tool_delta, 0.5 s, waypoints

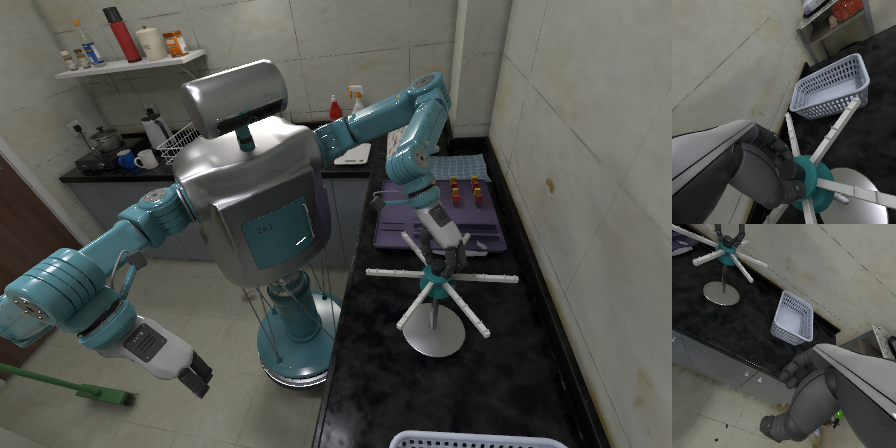R -307 453 235, -21 97 15, 86 26 -43, 52, tips 15 14 124, 21 80 125, 4 80 125. L 150 512 462, 0 100 0, -58 0 81, 29, tips 19 -25 125, 25 -70 126, 5 -68 126. Base. Camera 766, -9 62 78, 99 14 0

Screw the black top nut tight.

R500500500499500501501t500499500i500500500m500500500 L500500501500500492511t497506500i499496500m501494500 B500500500
